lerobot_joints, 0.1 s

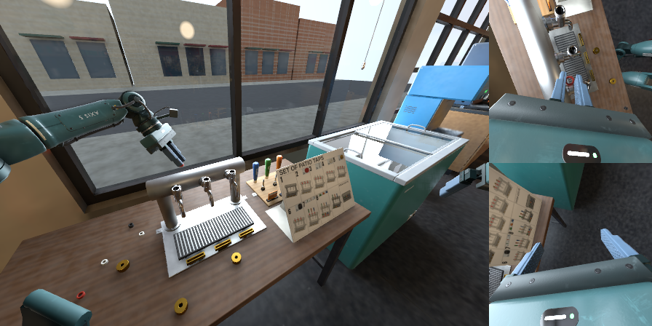R joints 109 74 -92 109 -105 86 54, 498 -404 360, 49 -18 -85, -34 -94 1, 110. L joints 111 63 -106 75 -56 82 -65, 524 363 332, 14 -47 -87, -97 -25 -1, 17. Torso joints 414. Base. Head 15 30. Camera 116 24 606, 83 23 -51, 26 -96 0
{"right_j1.pos": 109.4, "right_j2.pos": 73.9, "right_j3.pos": -92.3, "right_j4.pos": 108.8, "right_j5.pos": -105.3, "right_j6.pos": 85.5, "right_j7.pos": 53.8, "right_grip.pos": 100, "left_j1.pos": 111.3, "left_j2.pos": 63.1, "left_j3.pos": -105.8, "left_j4.pos": 74.8, "left_j5.pos": -55.7, "left_j6.pos": 82.3, "left_j7.pos": -65.2, "left_grip.pos": 15, "t1.pos": 414.1, "forward.pos": 0.0, "left.pos": 0.0, "turn_left.pos": 0.0, "pan.pos": 15.3, "tilt.pos": 30.4}

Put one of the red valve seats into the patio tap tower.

{"right_j1.pos": 109.4, "right_j2.pos": 73.8, "right_j3.pos": -92.3, "right_j4.pos": 108.8, "right_j5.pos": -105.3, "right_j6.pos": 85.5, "right_j7.pos": 53.8, "right_grip.pos": 100, "left_j1.pos": 111.6, "left_j2.pos": 59.8, "left_j3.pos": -107.9, "left_j4.pos": 78.1, "left_j5.pos": -54.8, "left_j6.pos": 77.3, "left_j7.pos": -60.8, "left_grip.pos": 0, "t1.pos": 413.8, "forward.pos": 0.0, "left.pos": 0.0, "turn_left.pos": 0.0, "pan.pos": 15.3, "tilt.pos": 30.4}
